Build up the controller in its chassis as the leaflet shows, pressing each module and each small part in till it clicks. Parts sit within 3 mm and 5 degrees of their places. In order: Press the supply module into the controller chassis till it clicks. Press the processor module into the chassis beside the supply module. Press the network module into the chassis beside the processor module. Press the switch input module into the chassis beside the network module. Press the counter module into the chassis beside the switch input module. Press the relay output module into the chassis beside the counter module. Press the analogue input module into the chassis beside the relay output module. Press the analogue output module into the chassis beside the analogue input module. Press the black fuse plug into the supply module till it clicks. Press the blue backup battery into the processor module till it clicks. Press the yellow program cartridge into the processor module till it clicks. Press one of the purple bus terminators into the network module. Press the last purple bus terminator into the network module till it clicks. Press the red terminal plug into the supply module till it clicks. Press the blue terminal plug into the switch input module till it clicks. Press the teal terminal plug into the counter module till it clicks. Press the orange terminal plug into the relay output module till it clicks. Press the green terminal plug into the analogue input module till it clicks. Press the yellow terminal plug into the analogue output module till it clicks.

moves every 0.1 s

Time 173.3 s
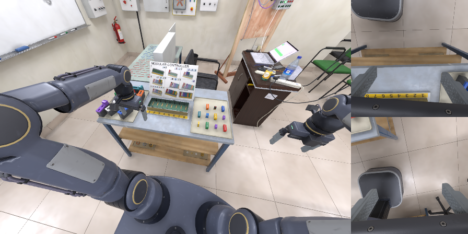C550 R619619307500600500596500471110e587538238 L446616344500600500404500529110e429536271 E518550

R500499499 L500499499
B502502501
B507508502
B514516504
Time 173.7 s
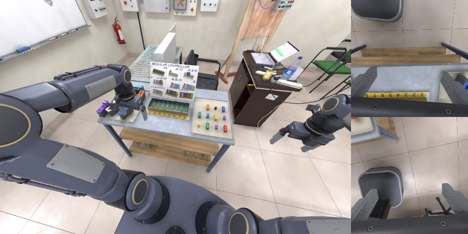C550 R619619307500600500596500471110e587538238 L446616345500600500404500529110e429536271 E518550

B521524505
B528532507
L498501501 B533539509
B539545511
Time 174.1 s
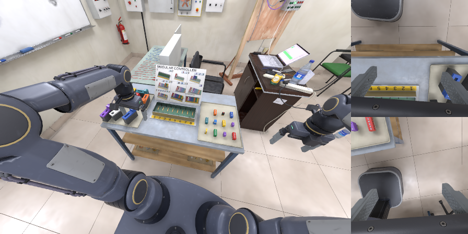C550 R619619307500600500596500471110e587538239 L446616345500600500404500529110e429536272 E518550

B542549512
B544551512
B546554512
B547554513
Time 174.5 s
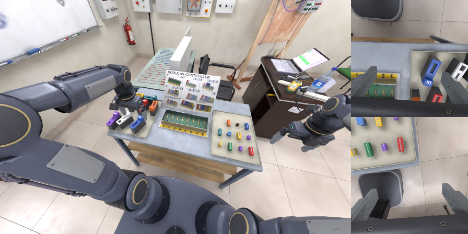C550 R619619307500600500596500471110e589538235 L446616344500600500404500529110e431536268 E518550

B546553513
B544551512
B542548511
B537543510
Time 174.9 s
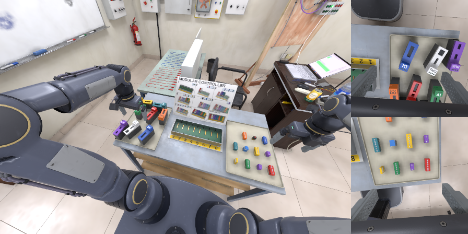C550 R619619306500600500596500471110e587538238 L446616344500600500404500529110e430536271 E518550

R500500498 B532537509
B526530507
B519522505
B512514503
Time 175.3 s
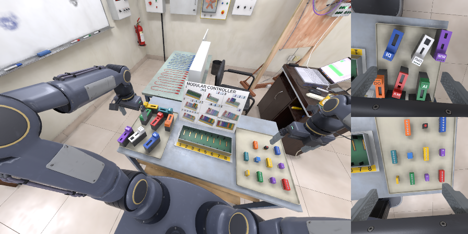C551 R619619306500600500596500471110e587538237 L446616344500600500404500529110e430536270 E518550

B506506502
hold
hold
hold
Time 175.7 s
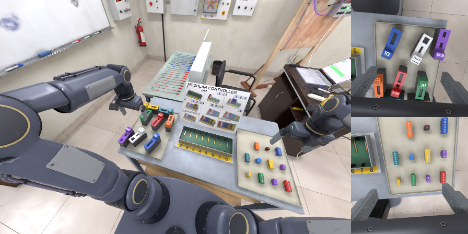C550 R619619306500600500596500471110e587538238 L446616344500600500404500529110e429536271 E518550

hold
E498500
E482504
E455510
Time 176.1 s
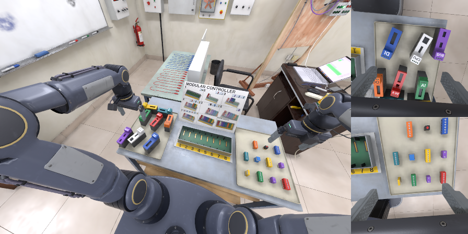C551 R616619310500600500597500474110e587538241 L443616343500600500403500526110e428536269 E516550

E430515
E423517
E440513
hold
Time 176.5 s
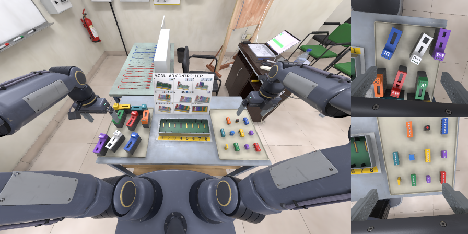C554 R589618341500600500600500502110e580536266 L413615323500600500400500498110e420535248 E500554

hold
hold
hold
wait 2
R513500498 L502500509500494500460
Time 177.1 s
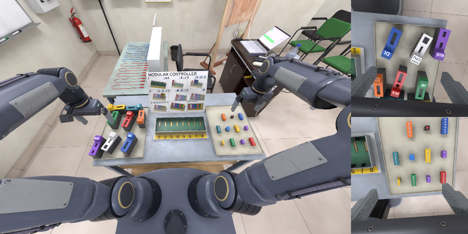C555 R585617343500600500600500505110e579536269 L410615321500600500400500495110e419535246 E498554

R528503498 L505500522500488500460
R543511498 L508502537500481500460
R548522498 L510505546500475500500
R544536498 L511511553501471500500
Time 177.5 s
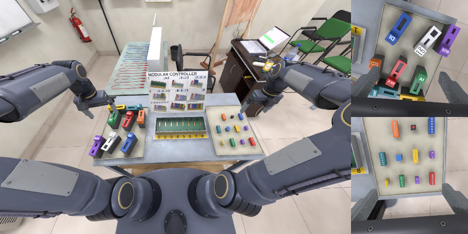C555 R601622343500600500600500505110e581538272 L413616334500600499405500470094e418536260 E498554

R532545498 L511516555501469500460
R518543497 L510525553501468500464
R508534497 L510533549501468500500
R502519498 L508542543501467500500
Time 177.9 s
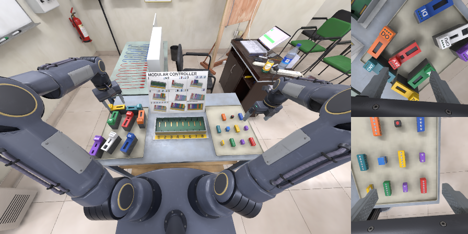C555 R610639342500600500600500505110e584542279 L417626356500600499427500431067e419542282 E498554

L506548534501468500500
R499499499 L504551523501469500500
L502551514501471501500
L501543507501477501500
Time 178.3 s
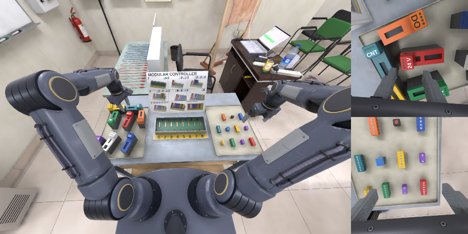C555 R610641342500600500600500505110e585542280 L419646368500600499464499407044e423550299 E498554

L500532502501483500500
L500517500501490500500
L499506499
hold
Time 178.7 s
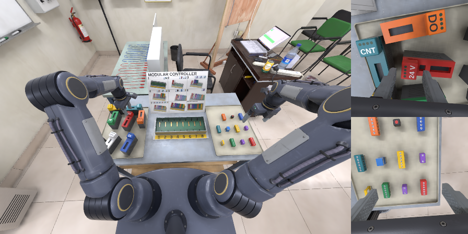C555 R610641342500600500600500505110e585542280 L419655369500600500480500402044e424553303 E498554

hold
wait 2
L500498498
hold
hold
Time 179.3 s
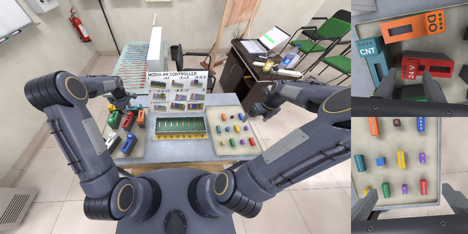C555 R610641342500600500600500505110e585542280 L419655368500600500480500402044e424553303 E498554

hold
L498509500
L496518501500500499500
R499499499 L497522500
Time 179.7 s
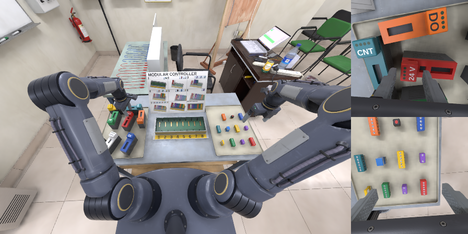C555 R610641342500600500600500505110e585542280 L419659369500600500480500402044e424555305 E498554

L498518500500500500460
L500510498500500500460
L500503499501500500460
hold
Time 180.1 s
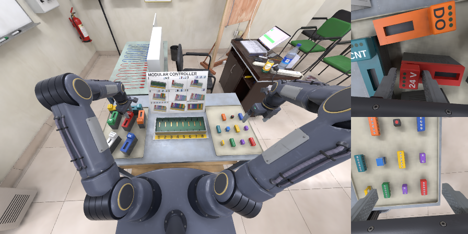C555 R610641342500600500600500505110e585542280 L418664369500600500480500402037e423557307 E498554

L500499499500500500463
R500499499
L499497499
L499487499
